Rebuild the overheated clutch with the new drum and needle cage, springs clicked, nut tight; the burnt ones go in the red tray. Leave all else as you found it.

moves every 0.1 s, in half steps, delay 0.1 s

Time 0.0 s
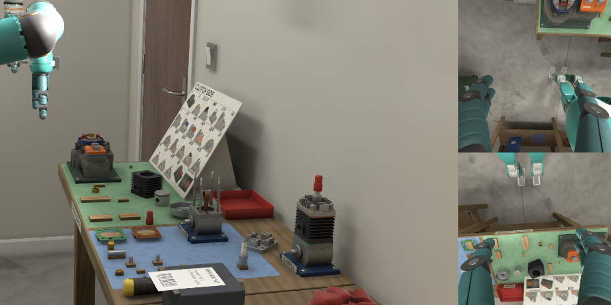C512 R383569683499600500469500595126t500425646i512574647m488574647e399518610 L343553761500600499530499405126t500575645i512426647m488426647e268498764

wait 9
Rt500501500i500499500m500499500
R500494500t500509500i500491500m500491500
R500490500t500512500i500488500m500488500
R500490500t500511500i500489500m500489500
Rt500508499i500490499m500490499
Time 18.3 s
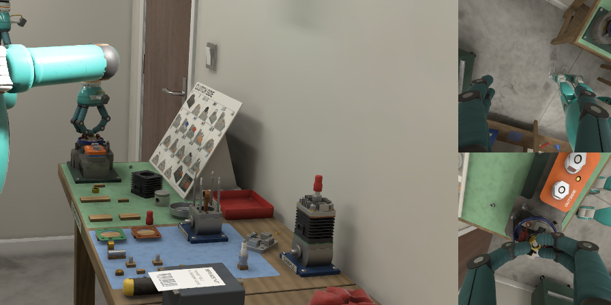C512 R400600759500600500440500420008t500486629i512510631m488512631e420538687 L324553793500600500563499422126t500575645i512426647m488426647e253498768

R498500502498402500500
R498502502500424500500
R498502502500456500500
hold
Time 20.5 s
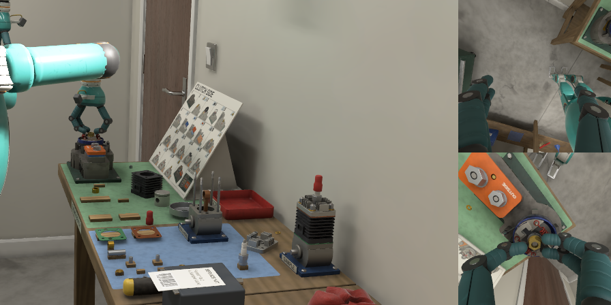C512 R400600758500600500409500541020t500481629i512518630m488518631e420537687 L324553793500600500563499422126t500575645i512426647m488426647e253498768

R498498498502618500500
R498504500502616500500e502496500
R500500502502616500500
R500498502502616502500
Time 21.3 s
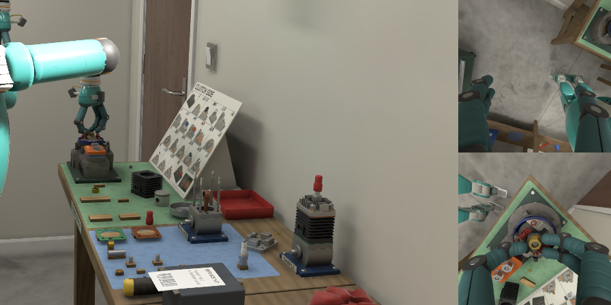C512 R399600758500600500554500584020t500481629i512518630m488518631e420534687 L324552793500600500563499422126t500575645i512426647m488426647e253498768

R500502500502616502500e498492502
R500502500500616500500t500504500i500496500m500496500
R500500502502618500500t500505500i500495500m500495500
R500502502502608500500i500495500m500495500
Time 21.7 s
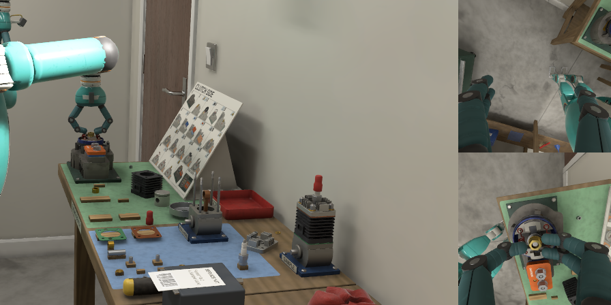C512 R399600759500600500599500513019t500482629i512517630m488517630e419533687 L324553793500600500563499422126t500575645i512426647m488426647e253498768

R502502500502568500500t500503500i500495500m500495500e500494500
R500500500500526500500t500503501i500495500m500500499
Rt500498501i500495500m500501500
Ri500495500
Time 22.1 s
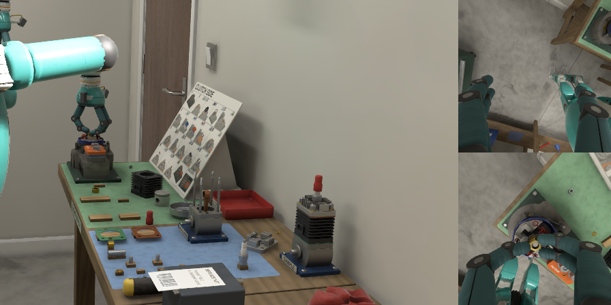C512 R399600759500600500592500462009t500486629i512511631m488513631e419532687 L324553793500600500563499422126t500575645i512426647m488426647e253498768

R500502500t500502498i500498498m500497499
R498502500500496500500t500507496i500496497m500493497
R498500500500472500500t500509496i500496497m500492497
R498500500500442500500t500508495i500494496m500492496
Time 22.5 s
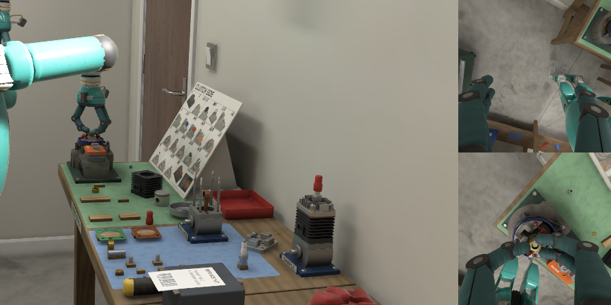C512 R400600759501600500593500463009t500486629i512509630m488514630e419532687 L324553793500600500563499422126t500575645i512426647m488426647e253498768

R498500498498412500500t500508496
R498500498498394500500i500493496m500490496e504502500
R500500498498386500500t500509495i500492495m500490495
R500500498498384500500t500510495i500491495m500489495
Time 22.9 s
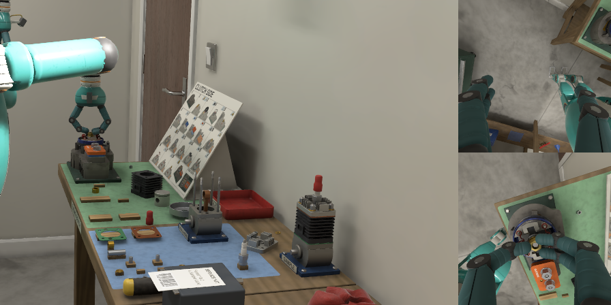C512 R399600759500600500598500520008t500487629i512509631m488514631e419533687 L324553793500600500563499422126t500575645i512426647m488426647e253498768

R500500498498384498500t500511493i500490494m500488493
R502500498498386500500t500512493m500487493e502502498
R502502498498384500500
R502502498498382500500
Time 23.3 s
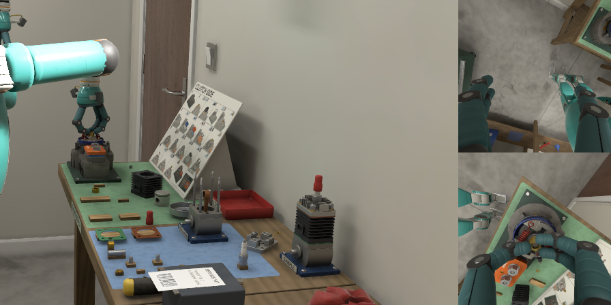C512 R399600758500600500549500587008t500487629i512509631m488514631e420535687 L324553793500600500563499422126t500575645i512426647m488426647e253498768

R502502500498384500500e500504498
R502502500498386500500
R502502500500384500500
R502502500500382500500
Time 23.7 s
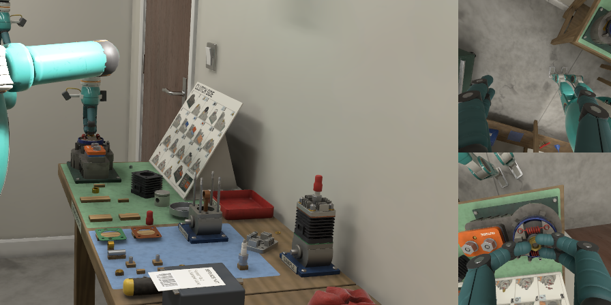C512 R399600758500600500466500594008t500487629i512509631m488513631e420536687 L324553793500600500563499422126t500575645i512426647m488426647e253498768

R502502502498384498500e498500502
R502502502498384498500
R502502502498382498500
R502502504498384500500
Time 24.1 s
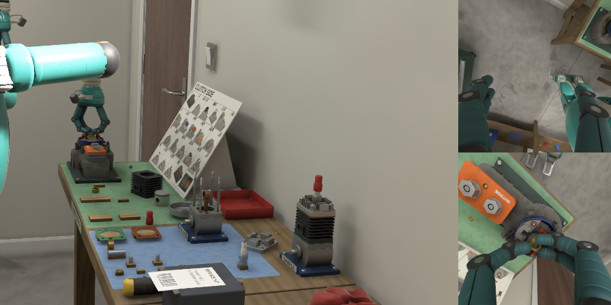C512 R400600758500600500407500536008t500487629i512509631m488513631e420536687 L324553793500600500563499422126t500575645i512426647m488426647e253498768

R500502504498384500500e496500502
R500502504500384500500
R500502504500384498500
R498502504498384498500
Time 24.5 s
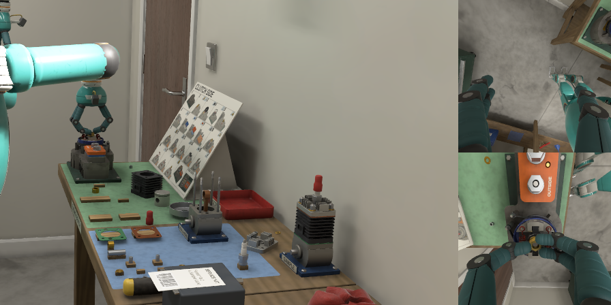C512 R400600758500600500412500452008t500487629i512509631m488513631e420537687 L324553793500600500563499422126t500575645i512426647m488426647e253498768

R498502504498384498500e496498504
R498502504498386500500
R498502502498402500500
R496502502500424500500
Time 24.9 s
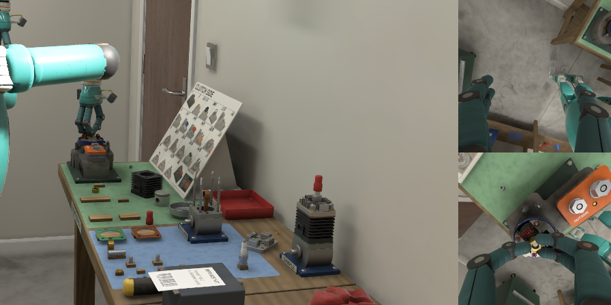C512 R400600759500600500477500403008t500487629i512509631m488513631e420537687 L324553793500600500563499422126t500575645i512426647m488426647e253498768

R498502502500456500500
hold
hold
hold
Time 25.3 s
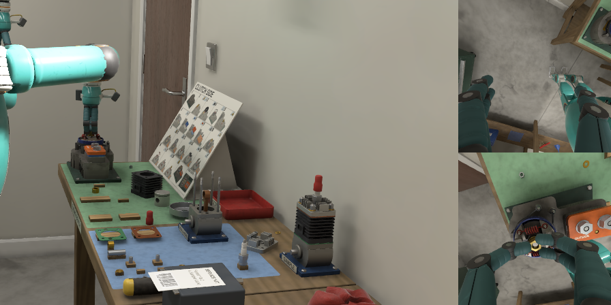C512 R400600759500600500513500401008t500487629i512509631m488513631e420538687 L324553793500600500563499422126t500575645i512426647m488426647e253498768

Rt500506497i500495497m500493497
Rt500499500i500499500m500499500
R498502502500506500500t500498500i500502500m500501500
R498500502500518500500t500497500i500503500m500503500
R498500500502556500500t500496500i500505500m500505500e500494500
R498500500502596500500t500496500i500508500m500505500
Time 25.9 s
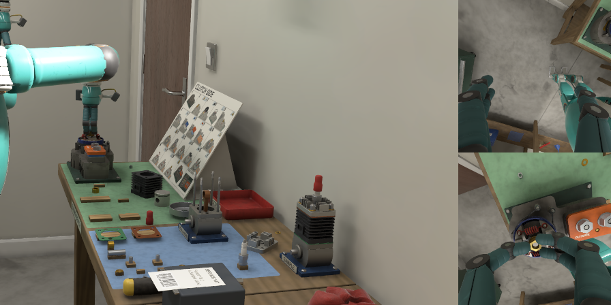C512 R400600759500600500508500400011t500485629i512510631m488514631e420538687 L324553793500600500563499422126t500575645i512426647m488426647e253498768

R500500500502614500500i500508500m500502500
R500502500500616500500t500499500e500496500
R502500498502618500500i500502500
R502498498502618500500i500499500
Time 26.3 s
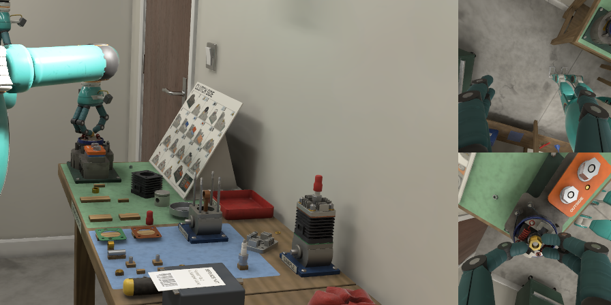C512 R400600759500600500437500423020t500481629i512518631m488518631e420537687 L324553793500600500563499422126t500575645i512426647m488426647e253498768

R500498498502616502500e500496498
R500500500502616502500
R500500500502618500500
R498504498500618502500e500496500
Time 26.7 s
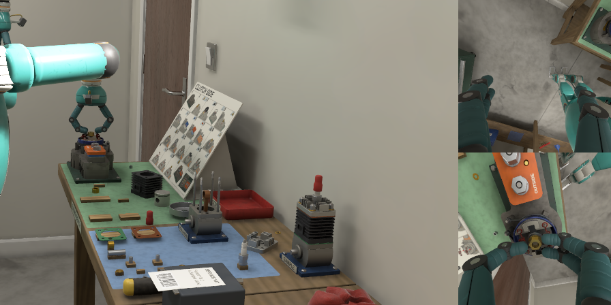C512 R400600759500600501400500498020t500481629i512518631m488518631e420536687 L324552793501600500563499422126t500575645i512426647m488426647e253498768

R498502498500616502500
R500498500502616500500
R500498500502618500500
R500500500502618500500e500492500
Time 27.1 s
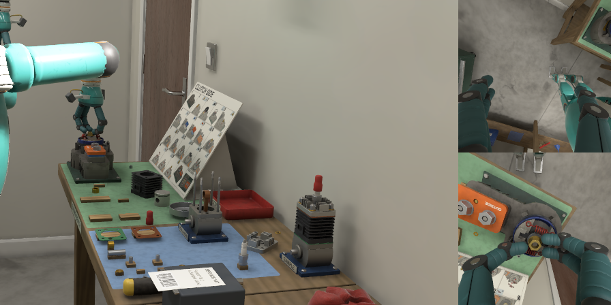C512 R400600758500600500434500575020t500481629i512517631m488518631e420536687 L324553793500600500563499422126t500575645i512426647m488426647e253498768

R500502500502616500500
R498500500502618500500
R498500500502618502500e498494500
R498500502502616502500
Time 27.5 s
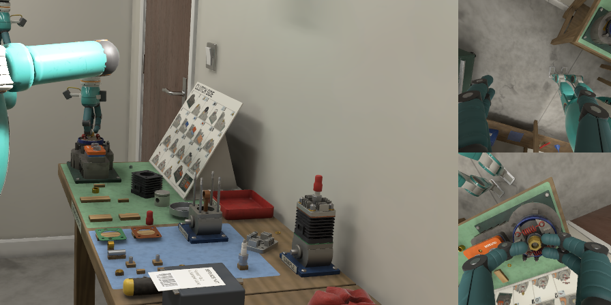C512 R399600758501600500514500599020t500481629i512517631m488518631e420535687 L324553793500600500563499422126t500575645i512426647m488426647e253498768

R500498502502616500500
R500502500502616500500e498494502
R500502500502618502500
R500500500502618502500t500504500i500496500m500495499
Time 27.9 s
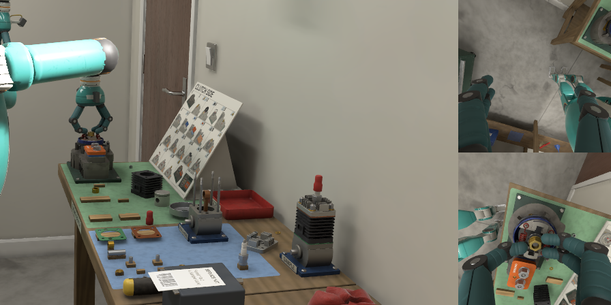C512 R399600759501600500584500554020t500481629i512517631m488518631e419534687 L324553793500600500563499422126t500575645i512426647m488426647e253498768

R500502502502616500500t500505500i500495500e498492502
R500502502502608500500i500495500m500495500
R500502500500568500500t500503500i500495500m500495500
R500500500500526500500t500498500i500495500m500499500
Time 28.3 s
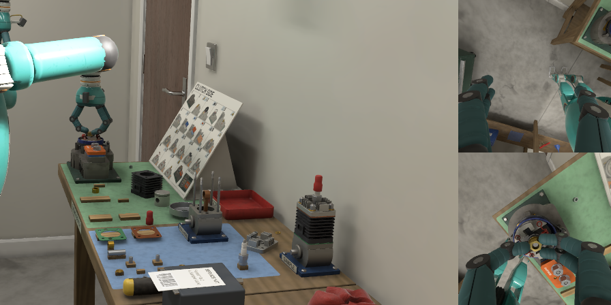C512 R399600759500600500596500472012t500485629i512513631m488514631e419533687 L324553793500600500563499422126t500575645i512426647m488426647e253498768

Rt500498500i500499500m500499500
Rt500503498i500497498m500496498
Rt500509495i500494496m500493496
R500500500500494502500t500507497i500495497
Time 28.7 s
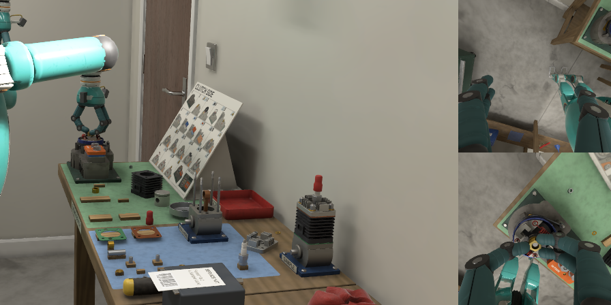C512 R399600759501600500592499461009t500485629i512511630m488512631e419532687 L324553793500600500563499422126t500575645i512426647m488426647e253498768

R498500500500470500500t500506497i500495497
R498500500500442500500t500507496i500494496m500493496
R500500500498414500500t500508496i500492496m500491496e500500500
R500500500498394500500t500509496m500490495
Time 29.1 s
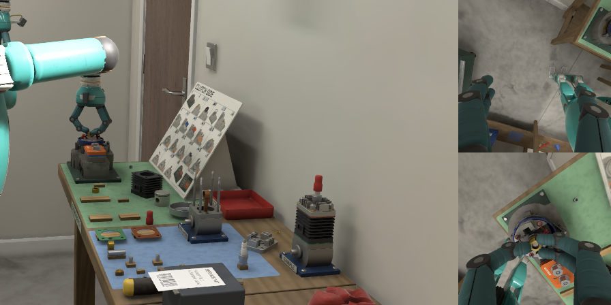C512 R399600759500600500600500490008t500486628i512511630m488512631e419533687 L324553793500600500563499422126t500575645i512426647m488426647e253498768

R500500500498386498500t500510494i500491495m500489494
R500500500498384500500t500511493i500490494m500488493
R500500500498382500500e500504498
R500500500498384500500
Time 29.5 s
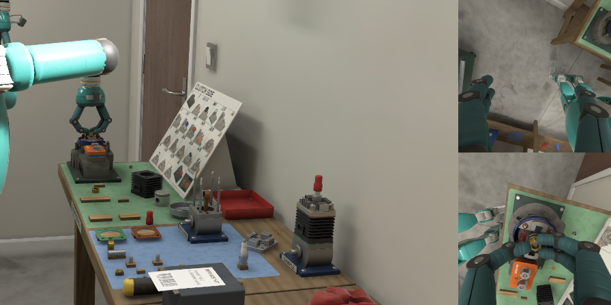C512 R399600758500600500574500568008t500487629i512510630m488512631e420534687 L324553793500600500563499422126t500575645i512426647m488426647e253498768

R502500500498384498500
R502500500498384500500e502502498
R502500500498384500500
R502500500498384500500
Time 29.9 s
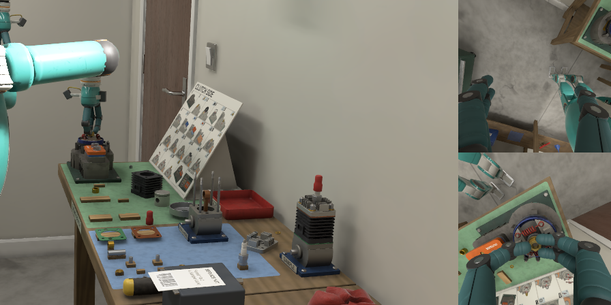C512 R399600758500600500498500600008t500486629i512510630m488512631e420535687 L324553793500600500563499422126t500575645i512426647m488426647e253498768

R502500502498384500500
R502502502498384500500e498500500
R502502502500384498500
R502502502500384498500
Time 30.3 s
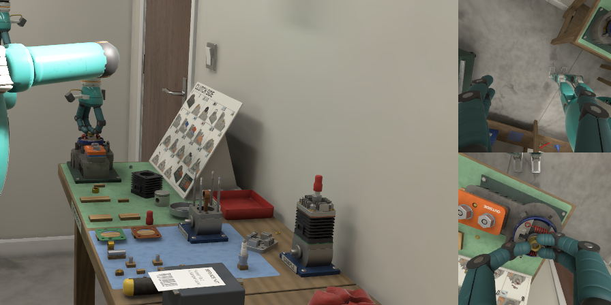C512 R400600758500600500423500564008t500486629i512510630m488512631e420536687 L324553793500600500563499422126t500575645i512426647m488426647e253498768

R502502502498382500500
R500502502498382500500e496502504
R500502504498384498500
R500502504498384498500
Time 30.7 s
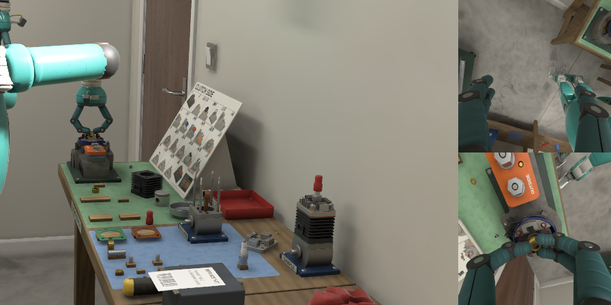C512 R400600758500600500401500483008t500486629i512510630m488512631e420537687 L324553793500600500563499422126t500575645i512426647m488426647e253498768

R500502504498384500500
R498502504498384500500e500500502
R498502502498384498500
R498502502500386498500
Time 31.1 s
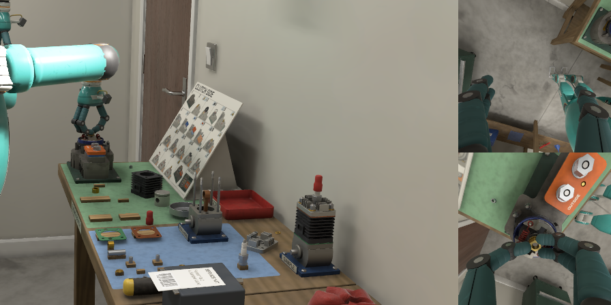C512 R400600759500600500448500415008t500486629i512510630m488512631e420538687 L324553793500600500563499422126t500575645i512426647m488426647e253498768

R498502502500402500500
R498502502498424500500
R498502502498456500500
hold
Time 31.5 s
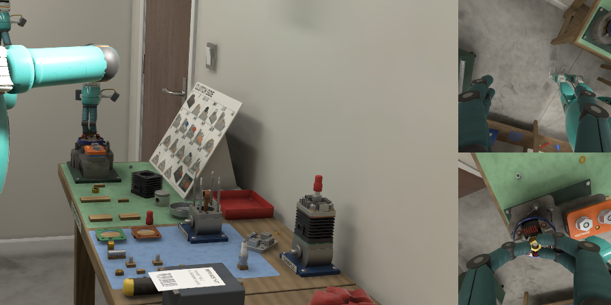C512 R400600759500600500510500401008t500486629i512510630m488512631e420538687 L324553793500600500563499422126t500575645i512426647m488426647e253498768

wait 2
Rt500506497i500495497m500494497
R498502502500502500500t500501500i500499500m500499500
R498500502500508500500t500498500i500502500m500501500
R500500502500518500500t500497500i500503500m500503500e498492500
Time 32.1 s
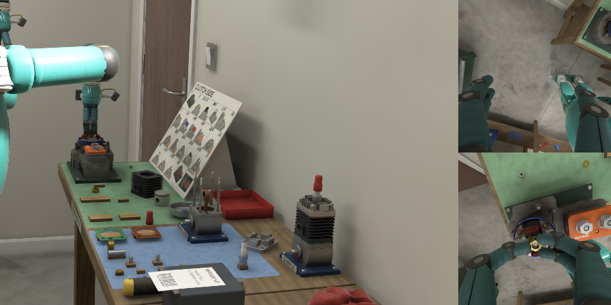C512 R400600759500600500513500401008t500486629i512511631m488513631e420539687 L324553793500600500563499422126t500575645i512426647m488426647e253498768

R500500500502556500500t500495500i500504500m500504500
R500500500502594500500i500504500m500504500
R500502498502614500500t500498500i500504500m500503500e500496500
R500500498500616500500
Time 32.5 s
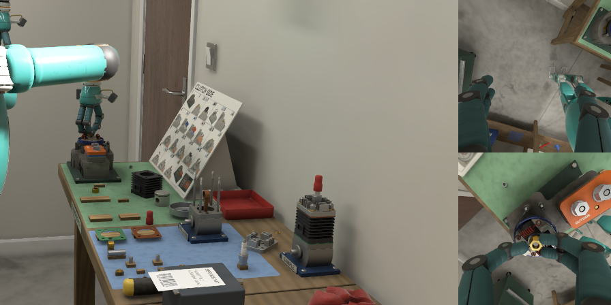C512 R400600759500600500464500407017t500482629i512515631m488516631e420538687 L324553793500600500563499422126t500575645i512426647m488426647e253498768

R502498500502616500500i500502500
R500502498502618502500
R500500498502618500500e502494498
R500500498500616500500
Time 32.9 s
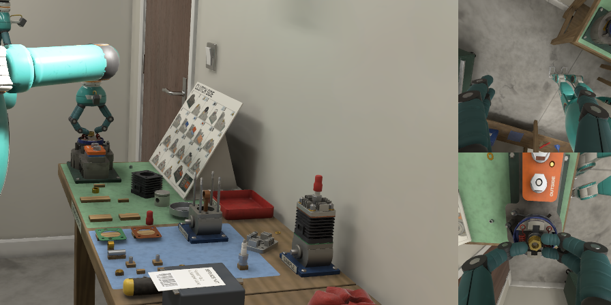C512 R400600759500600500405500467019t500482629i512517631m488518631e420538687 L324553793500600500563499422126t500575645i512426647m488426647e253498768

R500500500502616500500t500500501
R500502500502618502500e500496498
R500500498502618502500m500500499
R500498498502616500500
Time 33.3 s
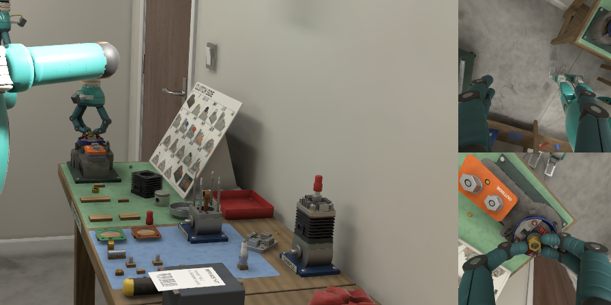C512 R400600759500600500414500550019t500481630i512517631m488518631e420536687 L324553793500600500563499422126t500575645i512426647m488426647e253498768

R498500500502616500500e500494502
R498500500502616502500
R500500500502618502500
R500500500502616500500e496494502
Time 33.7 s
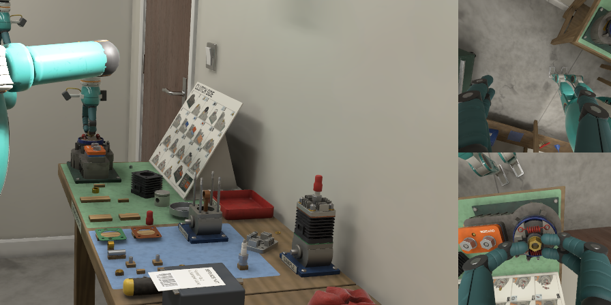C512 R400600758500600500482500598019t500481630i512517631m488517630e420535687 L324553793500600500563499422126t500575645i512426647m488426647e253498768

R498500502500616500500
R498498502502616502500
R498502500502618502500e500494502
R500500500502618500500
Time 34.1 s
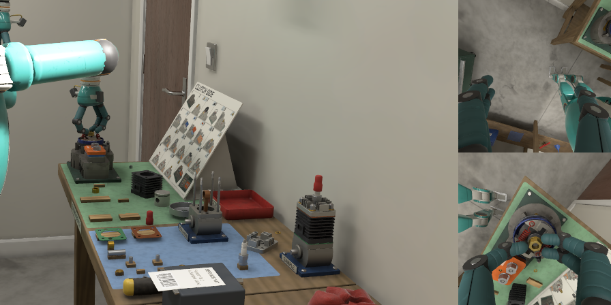C512 R399600758500600500563500578019t500481630i512517631m488518630e419535687 L324553793500600500563499422126t500575645i512426647m488426647e253498768

R500500502502618500500
R500502502502616500500t500504500i500496500m500496500e498494502
R500502500502616502500t500505500i500495500m500495500
R500502500502608500500t500505500i500495500
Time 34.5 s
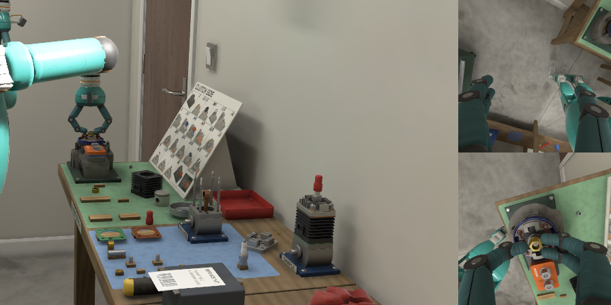C512 R399600759500600500600500503016t500483630i512516631m488516630e419533687 L324553793500600500563499422126t500575645i512426647m488426647e253498768

R502502500500570500500t500504500i500495500m500495500
Rt500498500i500495500m500501500
R500500500500504500500t500501498i500498499m500498499
Rt500506495i500496497m500495497
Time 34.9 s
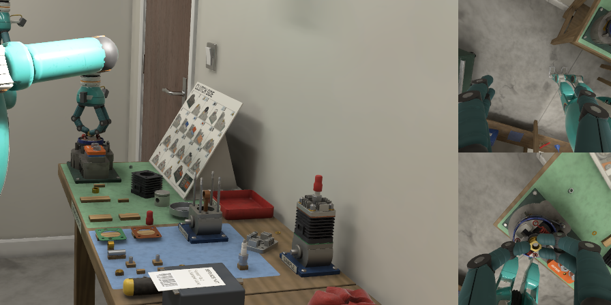C512 R399600759500600500592500462010t500485630i512511631m488513631e419533687 L324553793500600500563499422126t500575645i512426647m488426647e253498768

Rt500509494i500495496m500493496
R500500500500494500500t500508496m500494497
R500500500500472500500t500508496i500493496m500493496e498494500
R500500500500446500500
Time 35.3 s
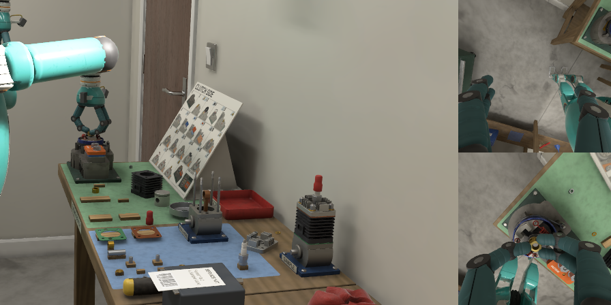C512 R399600759500600500594500465008t500487628i512511630m488513630e419533687 L324553793500600500563499422126t500575645i512426647m488426647e253498768

R500500500498420500500t500508496m500492496
R500500500498402500500t500509496i500492496
R500500500498394500500m500491496
R500500500500390500500t500510495i500491495e504502498
